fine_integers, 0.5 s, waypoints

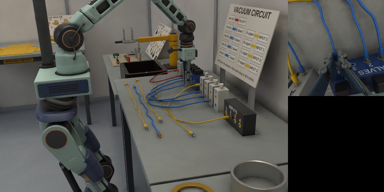R 584 144 50, 0 0 -100, 0 100 0, 10. Base. Camera 92 -1393 564, 16 93 -34, 98 -19 -5
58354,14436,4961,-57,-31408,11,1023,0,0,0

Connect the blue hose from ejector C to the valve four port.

60956,14365,5311,-103,-31881,58,44,-36,-1,3
